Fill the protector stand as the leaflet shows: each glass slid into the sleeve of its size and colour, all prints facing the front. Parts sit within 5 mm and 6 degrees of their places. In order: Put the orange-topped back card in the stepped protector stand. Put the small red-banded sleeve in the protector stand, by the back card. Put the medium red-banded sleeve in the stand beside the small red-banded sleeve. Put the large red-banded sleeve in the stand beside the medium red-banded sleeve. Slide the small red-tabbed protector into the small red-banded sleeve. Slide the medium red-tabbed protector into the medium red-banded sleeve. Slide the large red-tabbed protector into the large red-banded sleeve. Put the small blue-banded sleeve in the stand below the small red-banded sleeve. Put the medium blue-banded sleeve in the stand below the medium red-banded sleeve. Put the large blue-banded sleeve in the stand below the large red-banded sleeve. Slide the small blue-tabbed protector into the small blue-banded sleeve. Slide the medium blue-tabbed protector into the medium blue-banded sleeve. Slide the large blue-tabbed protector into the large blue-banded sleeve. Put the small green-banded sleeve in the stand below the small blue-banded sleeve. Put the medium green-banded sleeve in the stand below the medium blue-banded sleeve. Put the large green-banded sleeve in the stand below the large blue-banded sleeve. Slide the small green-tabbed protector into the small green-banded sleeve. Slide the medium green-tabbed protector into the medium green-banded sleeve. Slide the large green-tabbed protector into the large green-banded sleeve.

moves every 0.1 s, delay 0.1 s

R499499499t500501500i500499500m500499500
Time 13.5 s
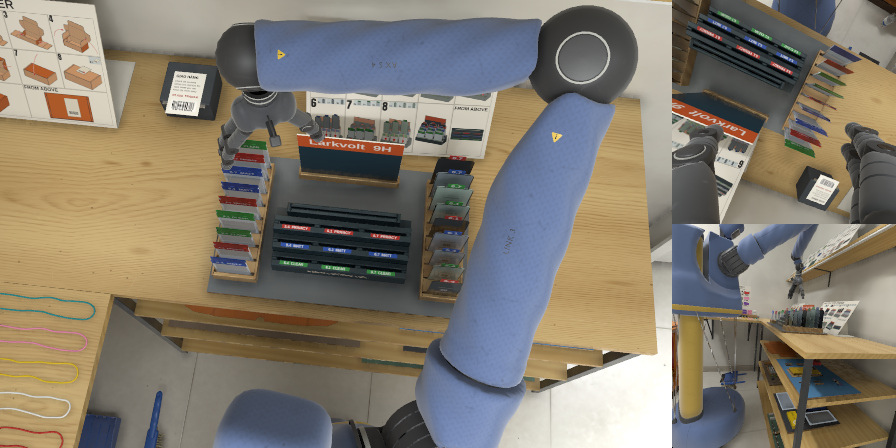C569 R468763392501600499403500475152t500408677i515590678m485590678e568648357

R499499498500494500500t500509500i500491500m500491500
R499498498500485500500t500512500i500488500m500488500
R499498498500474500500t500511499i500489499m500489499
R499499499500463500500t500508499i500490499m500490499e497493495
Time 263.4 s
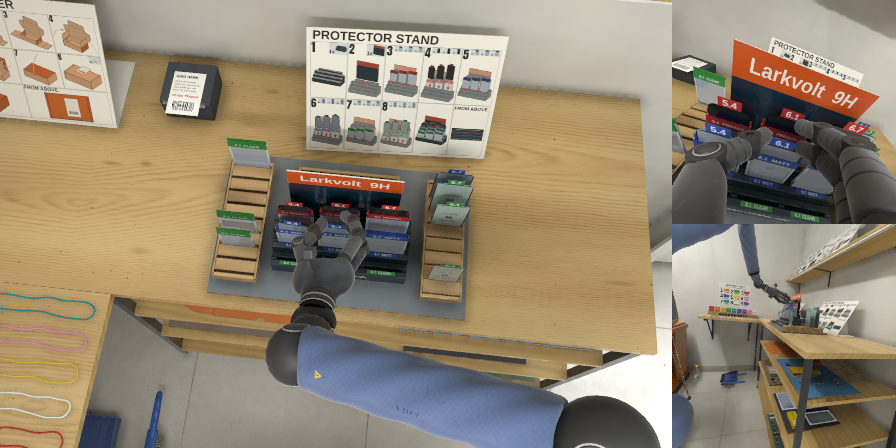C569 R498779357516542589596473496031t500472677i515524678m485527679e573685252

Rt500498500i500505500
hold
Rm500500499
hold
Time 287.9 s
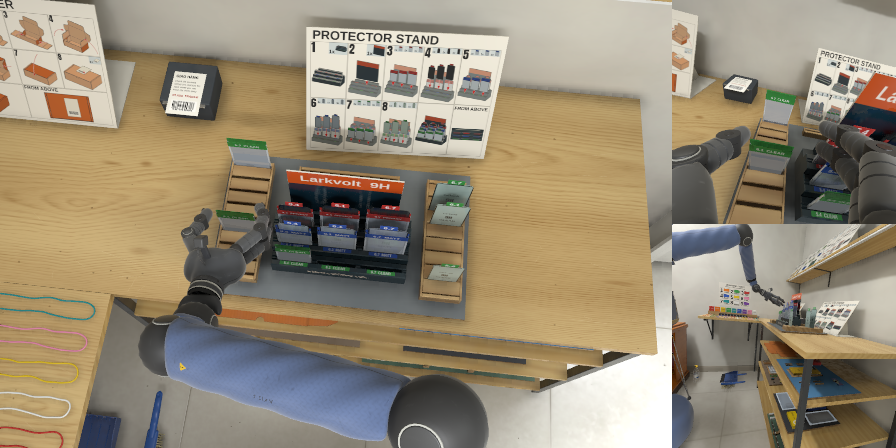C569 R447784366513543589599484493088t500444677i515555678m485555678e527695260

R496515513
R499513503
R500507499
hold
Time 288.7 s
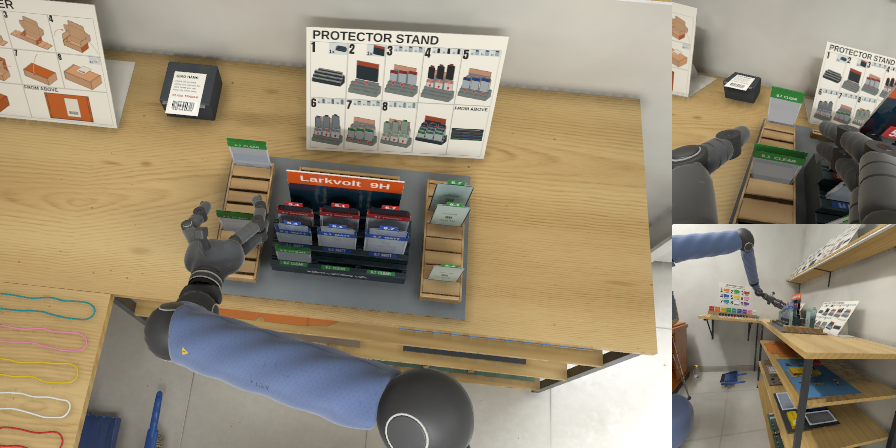C569 R446790370512542590599485494088t500444677i515555678m485555678e525698262

R500507498500501500500t500503500i500497500m500497500
R500511498m500498500
R499513499m500497500
R499512499t500502500i500498500
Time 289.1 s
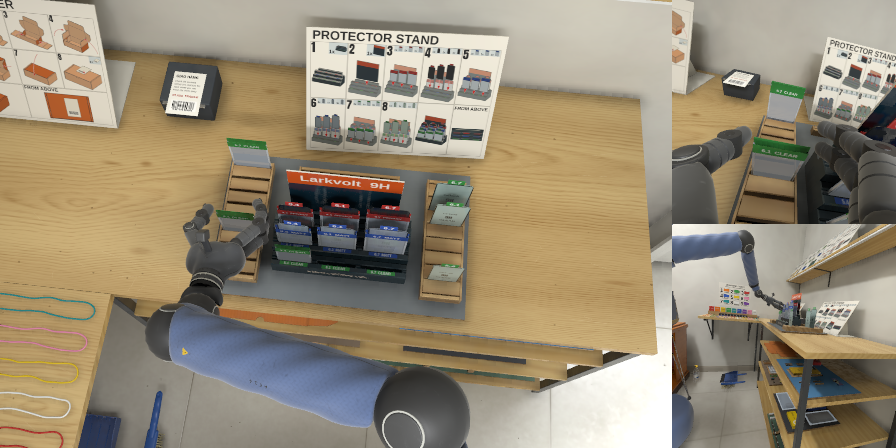C569 R446795370513542590599485493084t500446677i515553678m485553678e524701263

R499509499t500500499i500499500
R499504498
Rt500499500
hold
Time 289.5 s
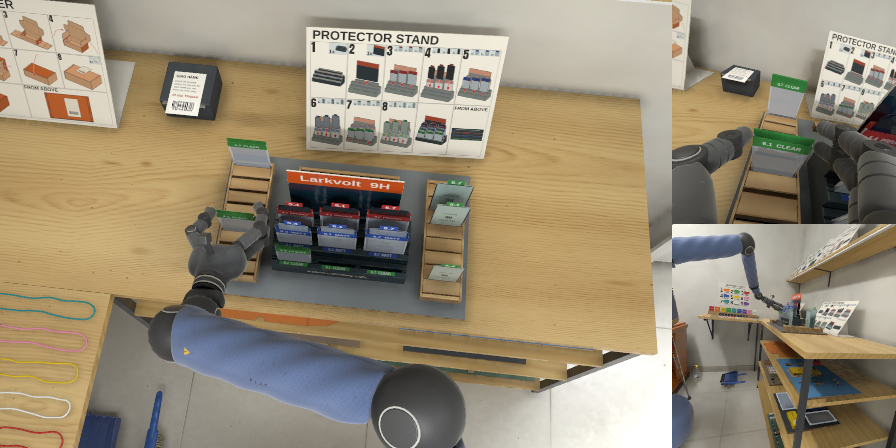C569 R446798370513542590599485493083t500447676i515552678m485552678e524703264

Rt500505500i500496500m500496499
Rt500505500i500495500m500495500
Rt500505500i500495500m500495500
Rm500498500
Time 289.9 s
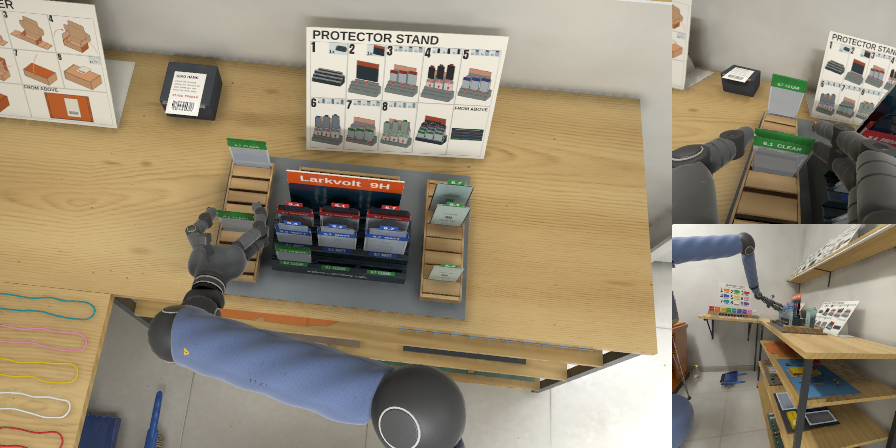C569 R446798370513542590599485493075t500450677i515548678m485549678e524703264

Rt500505500i500497500m500496500
hold
Rt500505500i500497500m500494500
Rt500505499
Ri500498500
Rt500503500i500499500m500495500
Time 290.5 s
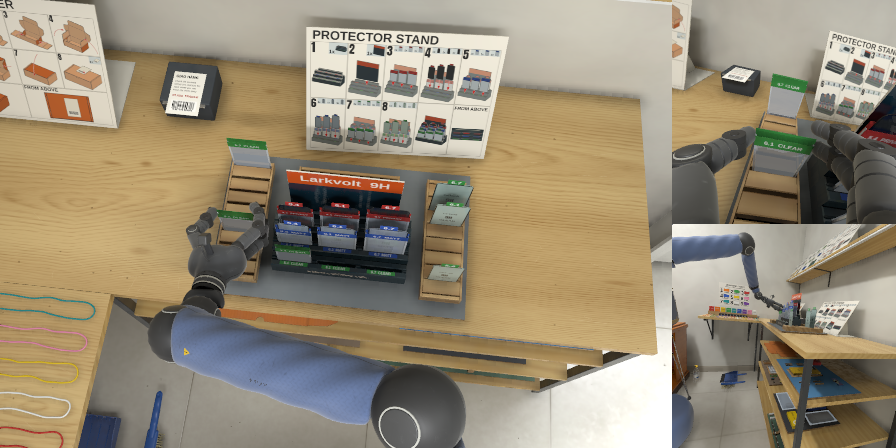C569 R446798370513542590599485493071t500453676i515544678m485549678e524703264

Rt500502500i500501500m500496500
R499497499t500501500
R499491499
R499483499t500501500i500501500
R499474499t500502500
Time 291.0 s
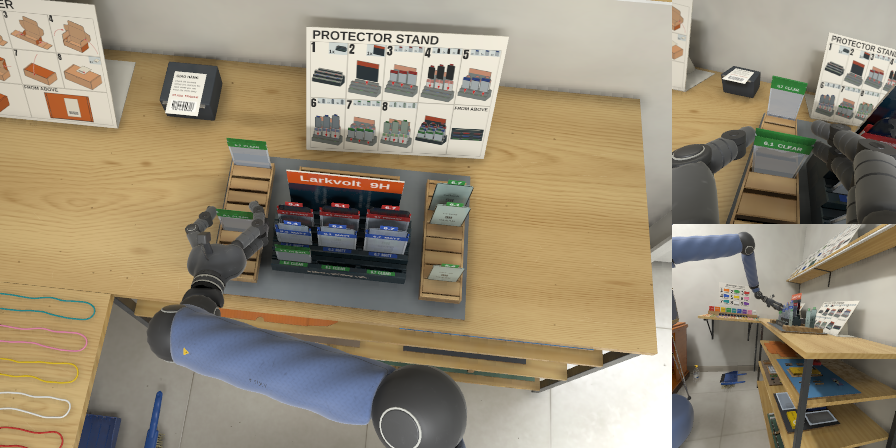C569 R446794370513542590599485493073t500451677i515545678m485549679e524701263

R500467498
R502463493t500503500i500499500m500495499
R504460486t500504500
R509460479
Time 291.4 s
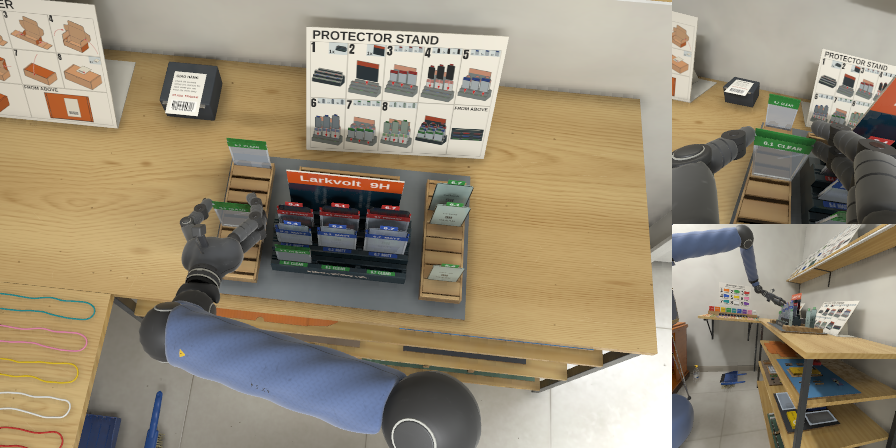C569 R447780367513542590599485493072t500451677i515544678m485548678e528692259

R514460475500500500500m500496500e519472486
R521462473t500503500m500496500e526471484
R528467473t500502500i500501500e530472483
R537473477m500497500e529466476
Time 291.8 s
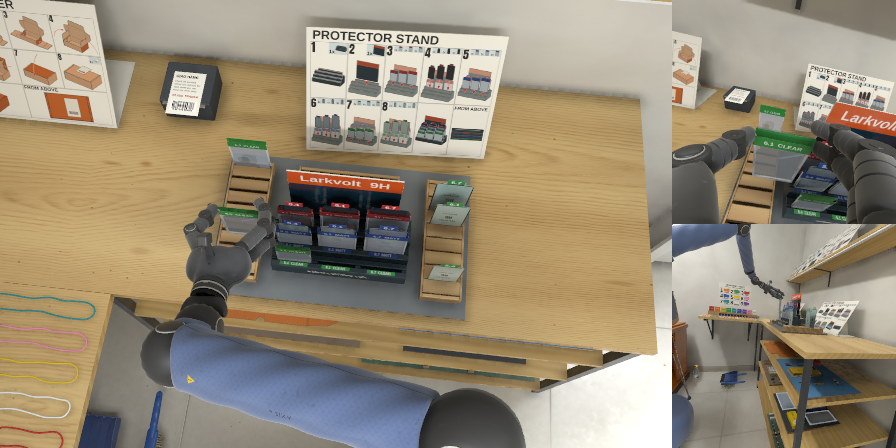C569 R456764356512542590599486494072t500452677i515544678m485549678e539679252

R544478481e534467476
R549484485e543479483
R551491490m500495500e550491489
R552500494e550499493
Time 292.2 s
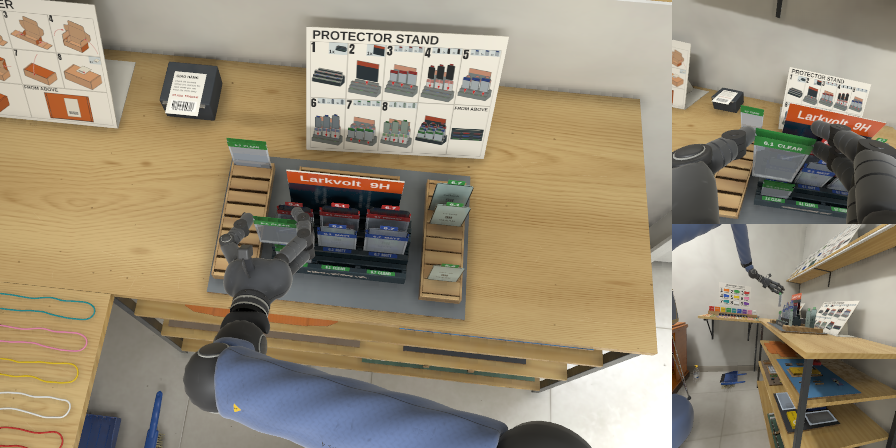C569 R477757350512542590599485494073t500452677i515545678m485549678e556669243

R549507496e547504495
R542515497500500500500t500503499e544513502
R535523498m500496499e538522508
R523530500
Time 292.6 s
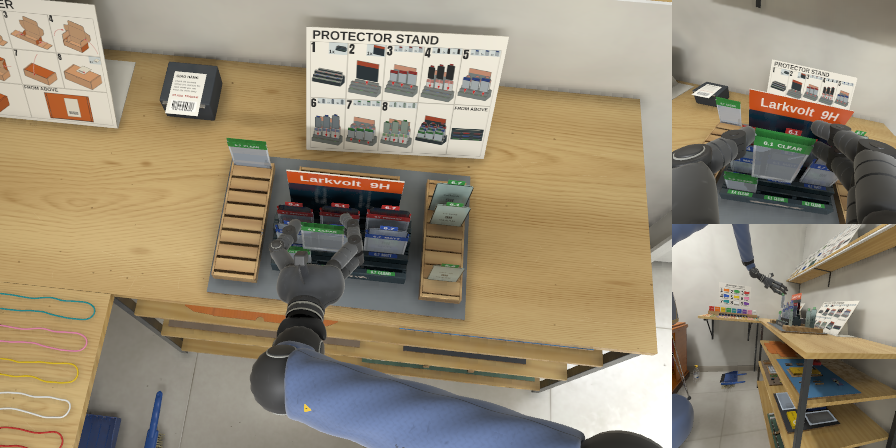C569 R496764349512542590599486494072t500452677i515545678m485548678e575673243

R512536500
R501535500m500496500
R496532500
R496524499t500502500
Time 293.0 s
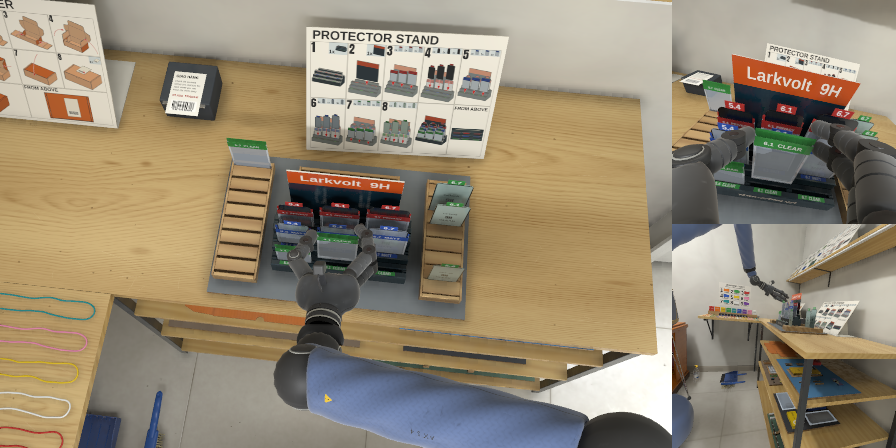C569 R498779349512542590599486494072t500452676i515545678m485549678e575681249

R498516499
R500506498
R500501498
Rt500503500
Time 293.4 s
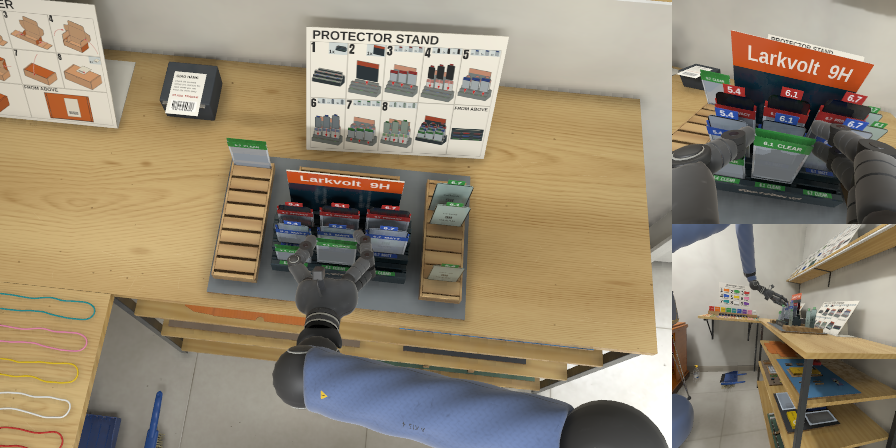C569 R498784349512542590599486494073t500451677i515545678m485549678e575683251

R498499499
hold
hold
R499499499500500499500
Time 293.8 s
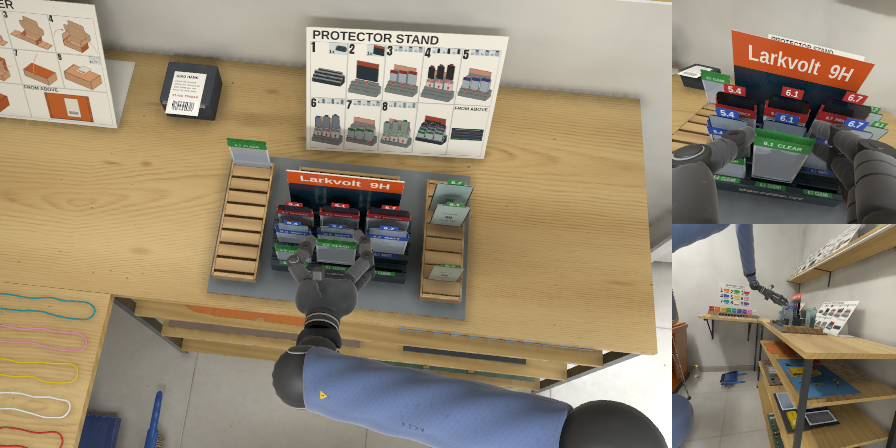C569 R498784349512542590599486494073t500451677i515545678m485549678e574683251

R499501499500501499500
R498502499
R497502499
R498502499
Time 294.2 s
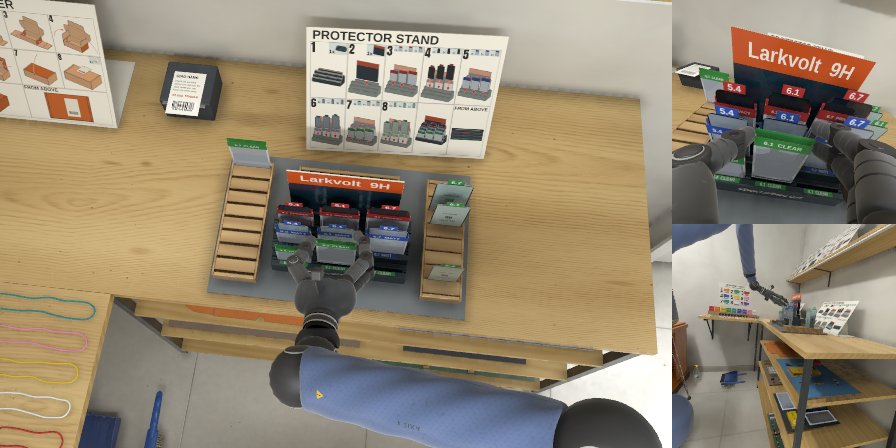C569 R498785349513542590599485493073t500452677i515545678m485549678e573684252

R499502499
R499502499
R498502499e498502502
R498504499
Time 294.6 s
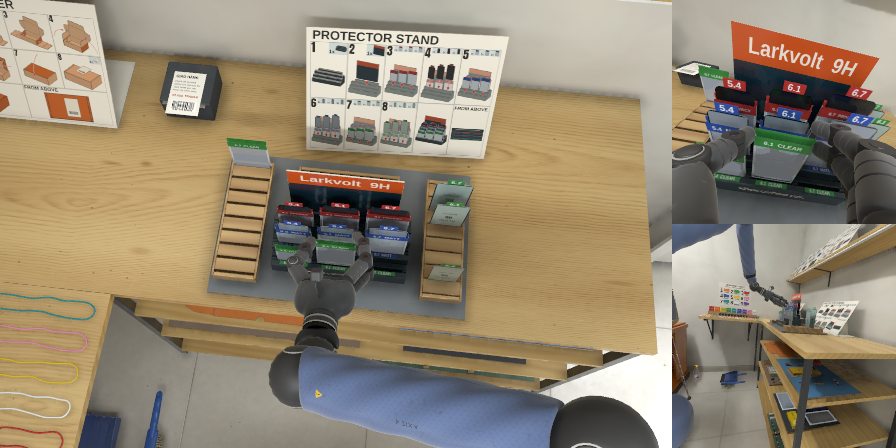C569 R498787349513542590599485493073t500452677i515545678m485549678e572684252

R499504499
hold
hold
hold
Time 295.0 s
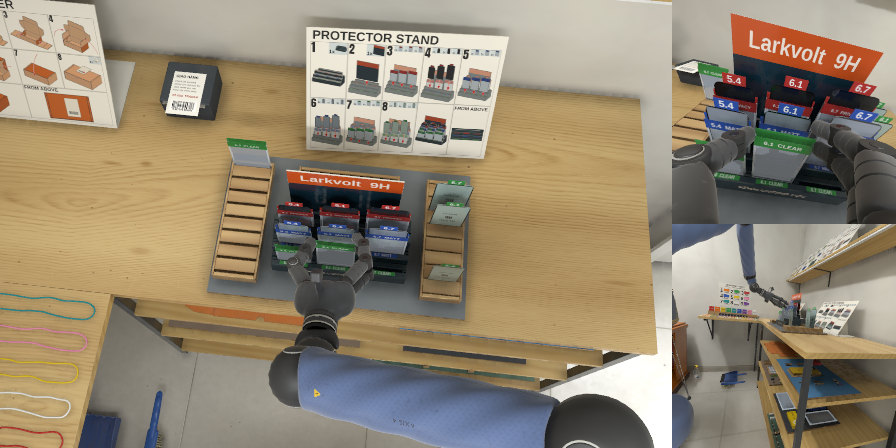C569 R498788350513542590599485493073t500452677i515545678m485549678e571685253

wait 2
R499504498
R499509498
R499511498
R498510498t500502500m500497500
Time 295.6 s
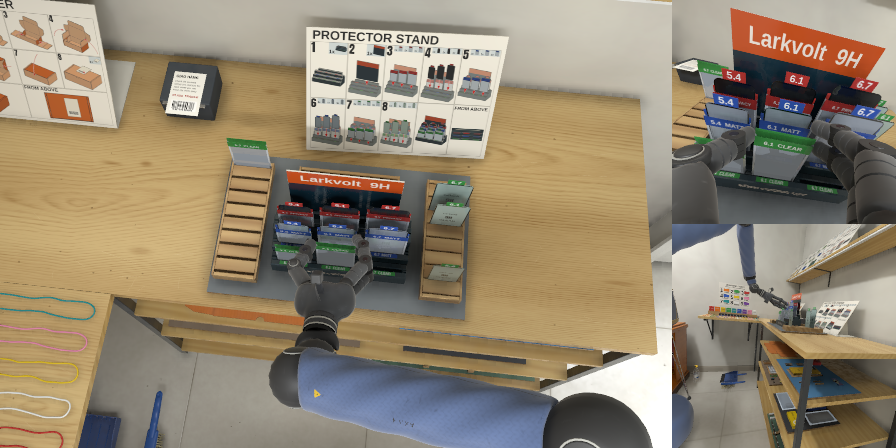C569 R498791349513542590599485493073t500452677i515545678m485549678e571687254

Rt500501500m500499500
R499500498t500499500i500501500m500501500
Rt500498500i500503500m500502500
Rt500496500i500504500m500503500
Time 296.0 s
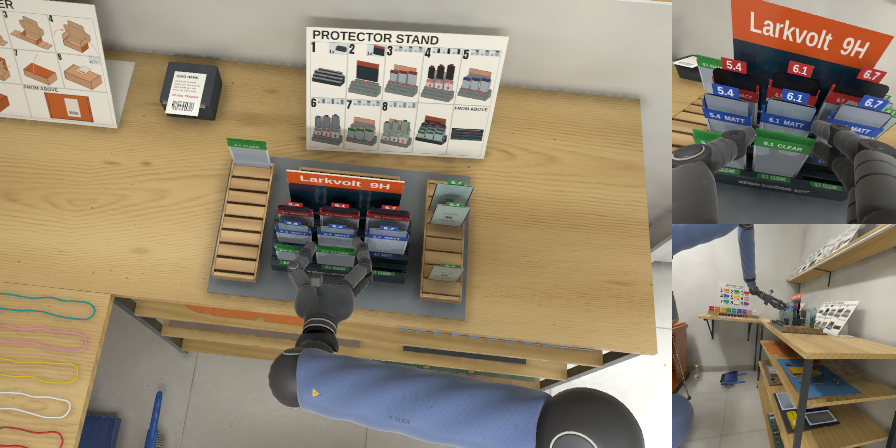C569 R498793349513542590599485493074t500451677i515545678m485550678e570688255

Rt500495500i500505500m500504500
Ri500506500m500503500
Rt500498500m500501500
hold
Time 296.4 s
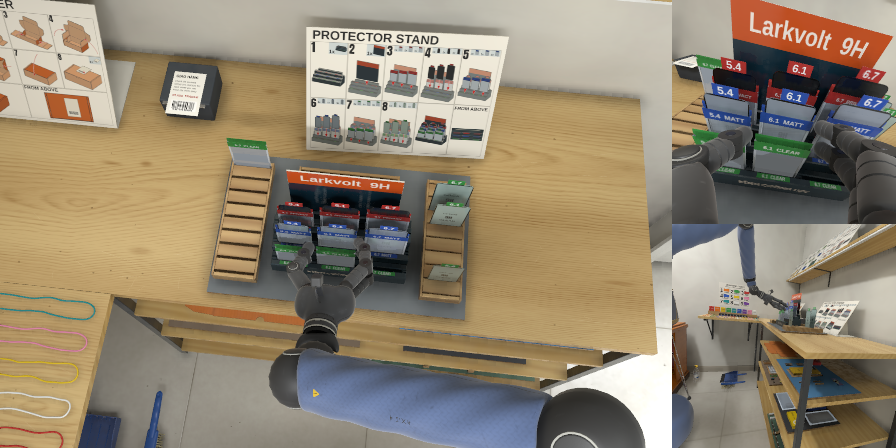C569 R498793349513542590599485493083t500446677i515551678m485553678e570688255

Ri500501500
hold
hold
hold
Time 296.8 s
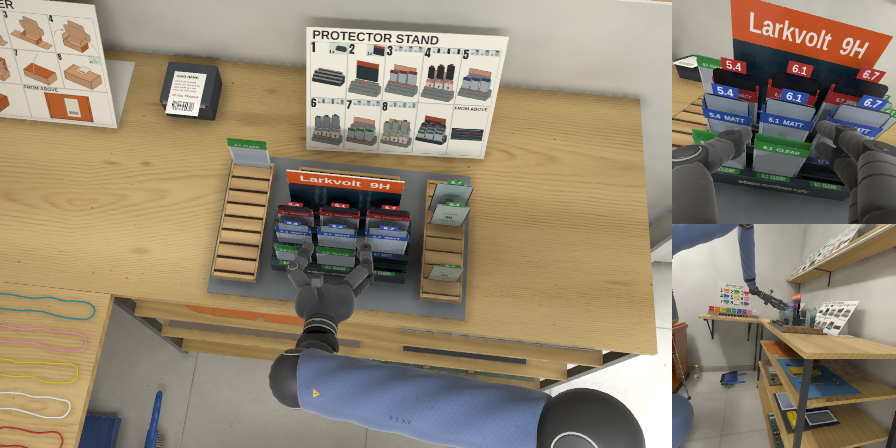C569 R498793349513542590599485493084t500446677i515552678m485553678e570688255

R499493496
R498487493
R497481488
R495479486t500496500i500505500m500504500
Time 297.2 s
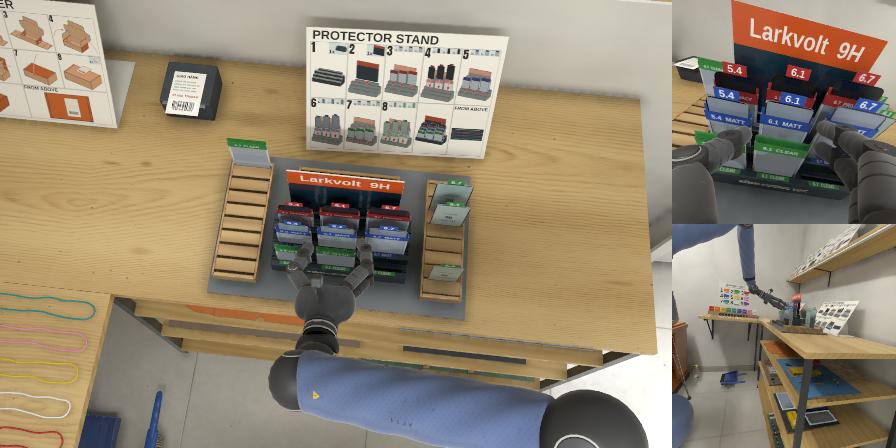C569 R498790347513542590599485493084t500446677i515552678m485553678e571685253

R485476492t500495500i500506500m500505500e491487494
R473475501e480489497
R462476509i500502500e472494501
R455477515e467498504
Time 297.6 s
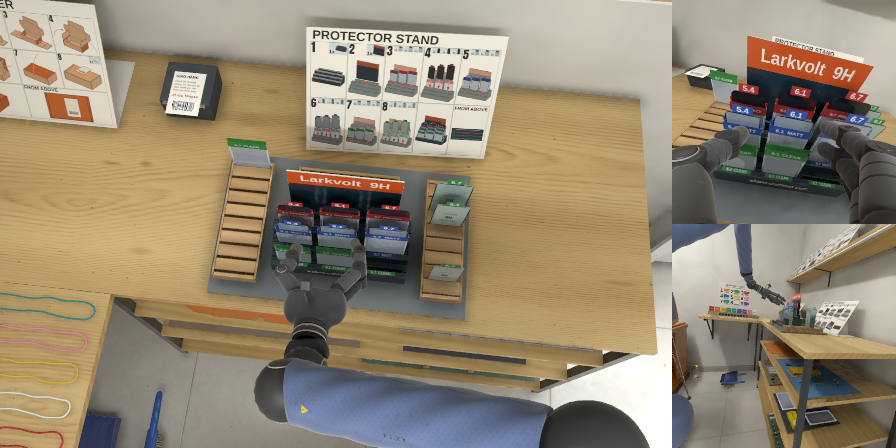C569 R490780346513542590599485493093t500442677i515558678m485557678e563680251

R453479519t500499500e465501505
R454482522e465504506
R456485525e467509508
R456488529e467512509
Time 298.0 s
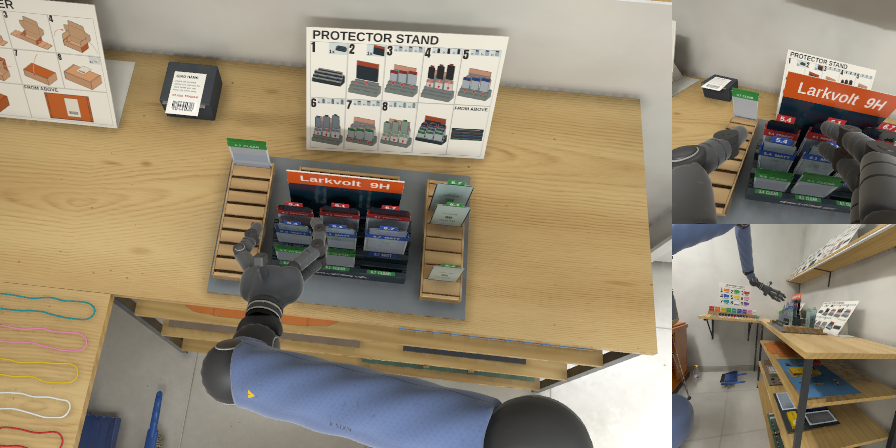C569 R471772355514543589599485492094t500441677i515558678m485558678e547680253

R459493534e467516510
R463497538501499500500e469520511
R470502542e474524513
R478507546501499501500e478527514
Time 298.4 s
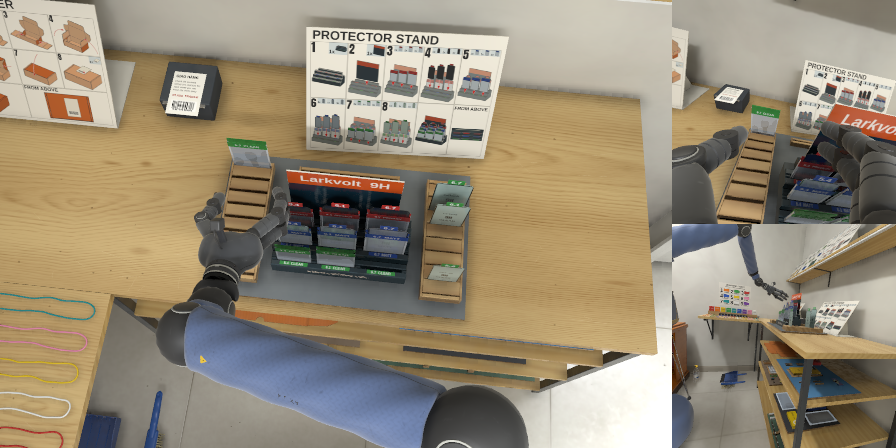C569 R454770370513543589599485493094t500441677i515558678m485558678e532688257

R487510549
R493513550
R499515550
R503517549
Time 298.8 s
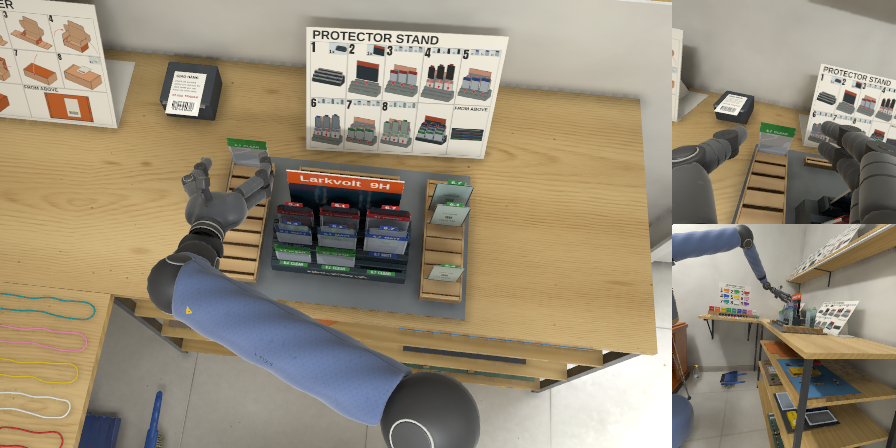C569 R448776392513543589599485493094t500441677i515558678m485558678e524700263

R503519542
R504519533
R503517519
R502513506e504519507
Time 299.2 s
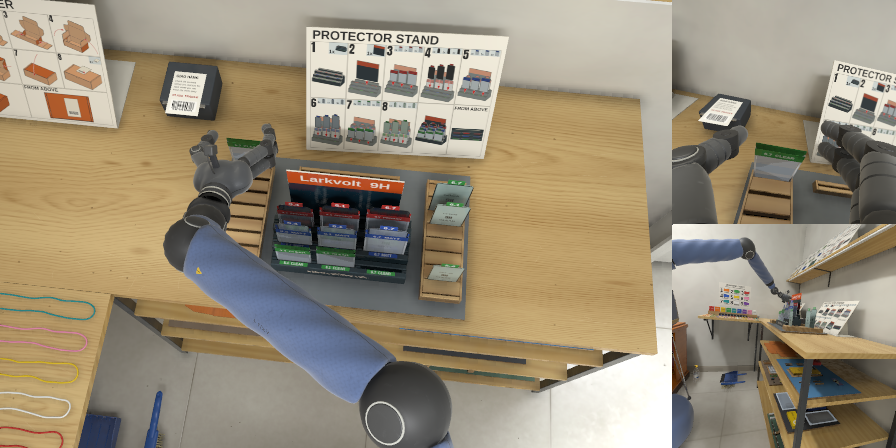C569 R450784409513543589599485493094t500441677i515558678m485558678e520711266

R501507499501499500500
hold
hold
hold
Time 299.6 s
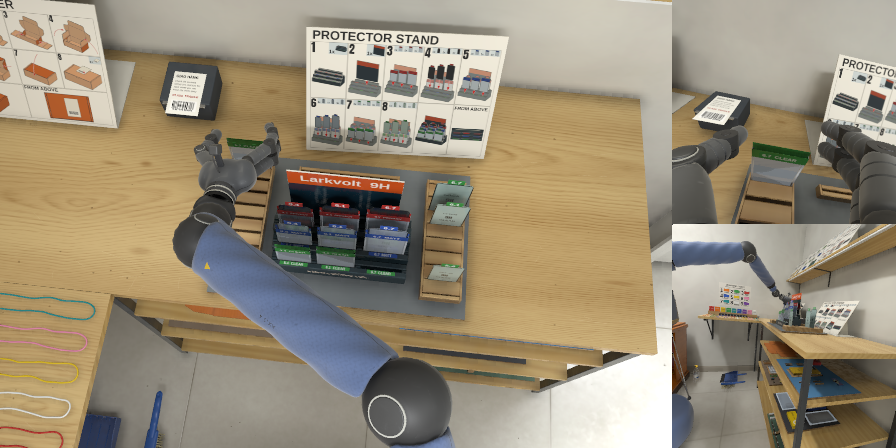C569 R450787409512542590599486494094t500441677i515558678m485558678e521712267

R500504499
R500509500t500503500i500497500m500497500
R500512500m500498500
R499513499i500498500m500498500
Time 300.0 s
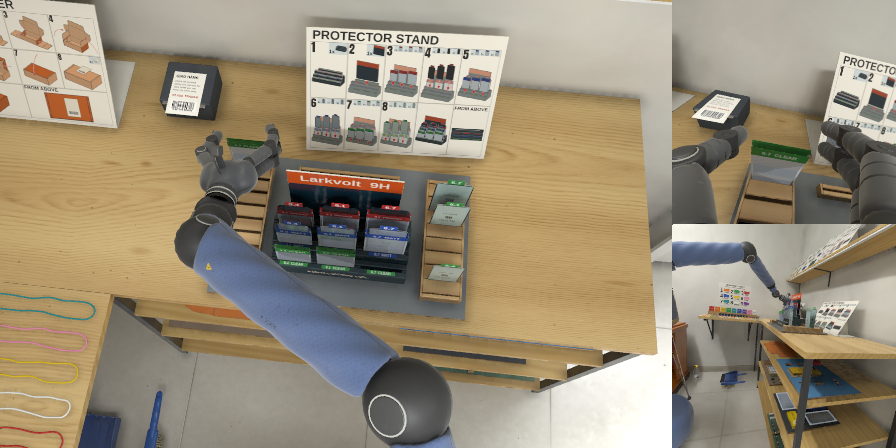C569 R450790410512543590599486494092t500442677i515557678m485557678e521714268

R499511498t500502500i500498500m500498500
R499508499t500501500i500499500m500499500
R500503499t500501500i500497500m500498500
Rt500499500i500501500m500500499
